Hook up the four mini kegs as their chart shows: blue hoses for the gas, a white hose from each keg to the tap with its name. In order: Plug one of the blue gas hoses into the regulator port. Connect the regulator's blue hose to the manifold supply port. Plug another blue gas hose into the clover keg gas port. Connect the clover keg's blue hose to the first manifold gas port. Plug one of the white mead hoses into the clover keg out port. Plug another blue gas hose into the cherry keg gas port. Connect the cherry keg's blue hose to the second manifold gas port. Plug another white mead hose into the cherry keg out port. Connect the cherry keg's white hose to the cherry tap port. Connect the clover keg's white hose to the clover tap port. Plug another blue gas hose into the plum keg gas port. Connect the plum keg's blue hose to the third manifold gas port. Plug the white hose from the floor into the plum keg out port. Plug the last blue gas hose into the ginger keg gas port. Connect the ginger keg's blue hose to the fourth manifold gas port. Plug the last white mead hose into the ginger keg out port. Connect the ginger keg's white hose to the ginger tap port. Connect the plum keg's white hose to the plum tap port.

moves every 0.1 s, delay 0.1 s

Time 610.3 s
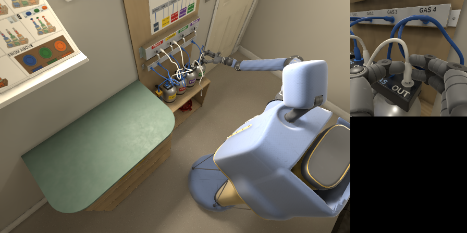C561 R572785574403500524524500597007t500483657i515509660m485515659e722720487

hold
R500499499
R500501499
R500503499
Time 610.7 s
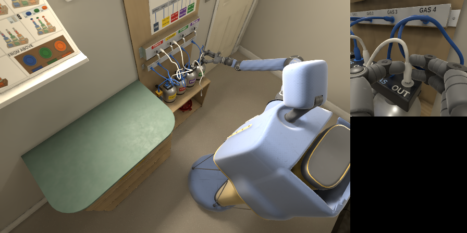C561 R572785574403500524524500597007t500483657i515509661m485515660e722720487

R501505498
R501506498
R501508498
R501509499
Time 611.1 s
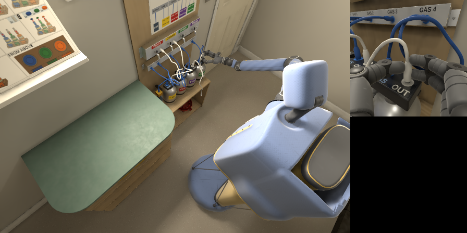C561 R572786574403499524524499597007t500483657i515510661m485515660e722720487

R501510498
R500511498
R500508498
hold
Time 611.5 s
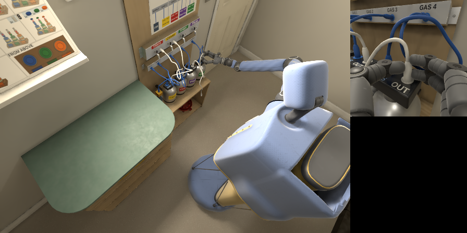C561 R572787574403499525525499597007t500483657i515510661m485514660e721721487

hold
hold
R500504497
R500501497
Rt500511495i500491494m500491495
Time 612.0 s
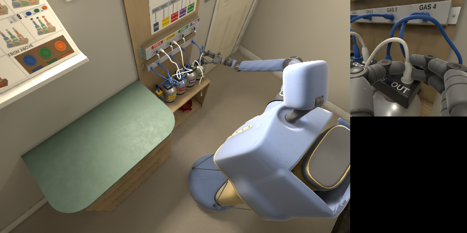C561 R572787574403500525525500597007t500483657i515510661m485515660e722721487

Rt500500499i500504497m500501498
Rt500493502i500513499m500508500
Rt500491502i500513499m500509500
Rt500492502i500512501m500508501
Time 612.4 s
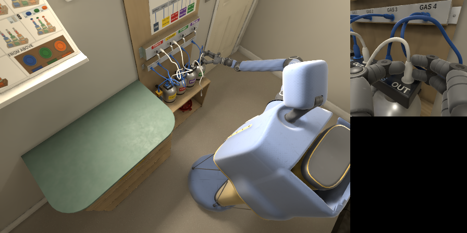C561 R572787573403500524524500597012t500481657i515515659m485518659e722721487

Rt500497500i500506500m500504500
Ri500501500m500501500
Rm500499500
R504497498i500498500
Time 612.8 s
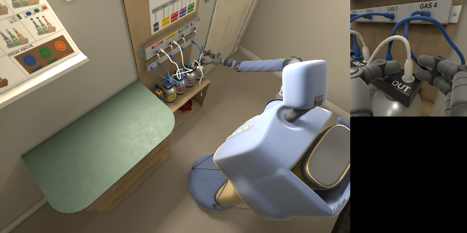C561 R572788573403500524524500597028t500474658i515525660m485525660e722721487

R509496497
R517494495
R525492493501499499500t500499500i500502500m500502500e514485496
R537488492501499498500
